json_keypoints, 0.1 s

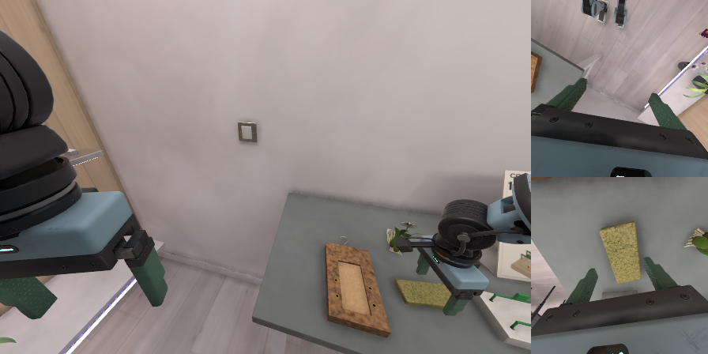R 398 -438 50, -4 -16 -99, 98 -20 0, 82. L 320 161 284, 0 0 -100, 0 100 0, 110. Base. Head -6 29. Camera 198 -9 492, 87 -9 -49, -10 -100 0
{"right": {"points": [402.8, -418.7, 168.6, 348.3, -427.4, 50.4, 448.3, -448.0, 49.9]}, "left": {"points": [320.1, 160.5, 403.9, 320.1, 225.5, 283.9, 319.9, 95.5, 283.9]}, "base": [0.0, 0.0, 0.000], "head": [-0.098, 0.510]}

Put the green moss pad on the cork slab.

{"right": {"points": [403.5, -419.0, 168.2, 349.6, -427.9, 49.8, 449.5, -448.3, 49.8]}, "left": {"points": [319.9, 160.6, 404.1, 319.9, 225.6, 284.1, 319.8, 95.6, 284.1]}, "base": [-0.1, 0.0, 0.000]}
